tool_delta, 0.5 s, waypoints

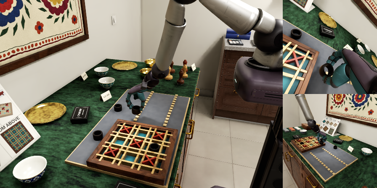R -30 535 904, 0 100 0, -89 0 46, 38, tips 15 19 124, 24 72 125, 6 72 125, -10 42 56, -22 42 51. Base. Camera 643, 0 46 89, 100 1 0

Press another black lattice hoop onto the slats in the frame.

R587427511500500500485t502520495i499490498m500489497r500500500l501499501 B500500500
